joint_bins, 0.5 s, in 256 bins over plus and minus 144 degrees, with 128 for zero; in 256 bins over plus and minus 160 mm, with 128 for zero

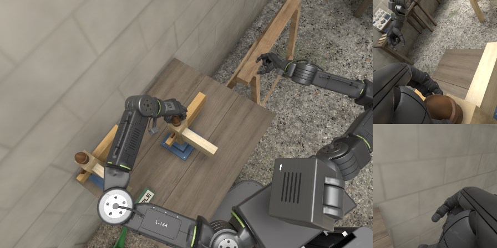R joints 32 79 -28 128 46 -54 95, 522 -291 237, 42 49 -77, 85 -51 14, 23, tips 12 15 104, 13 64 105, 6 37 62, -8 33 55, -18 33 50. L joints 111 44 -104 92 136 -69 -58, 494 115 272, 0 -1 -100, 15 99 -1, 32, tips 13 -16 104, 21 -59 105, 5 -60 106, -9 -36 47, -18 -35 43. Torso joints 676. Base. Camera 142 232 1147, 33 -15 -93, -53 -85 -6

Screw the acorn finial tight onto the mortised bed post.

128 128 128 128 128 128 128 73 128 128 128 128 128 128 128 128 128 128 128 128 128 128 128 136 132 120 139 116 143 159 120 128 148 132 130 114 131 129 114 132 128 128 128 128 128 128 128 128 128 128
